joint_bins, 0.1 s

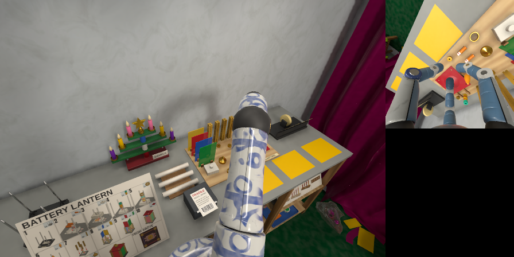R joints 39 55 -7 61 -3 64 -53, 478 -437 195, -10 -11 -99, 97 19 -12, 29, tips 0 -23 147, 19 11 147, -20 11 147. Torso joints 582. Base. Camera 16 113 858, 68 -34 -65, -45 -89 0

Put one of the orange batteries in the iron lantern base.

132 136 134 122 129 127 137 52 128 128 128 128 128 128 128 128 128 128 128 128 128
